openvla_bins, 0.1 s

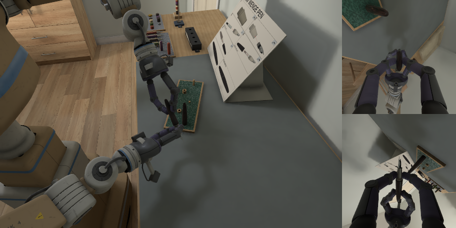R 16 42 576, 71 -38 59, -59 13 79, 6, tips 0 -11 146, 0 12 145. L -5 -16 572, 38 91 14, 70 -19 -69, 9, tips 0 14 146, 0 -12 146. Base. Camera 560, -5 -69 -72

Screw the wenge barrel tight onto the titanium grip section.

128 128 128 128 128 128 0 128 128 128 128 128 128 128 128 128 143 165 134 0 128 128 128 128 128 128 128 128 128
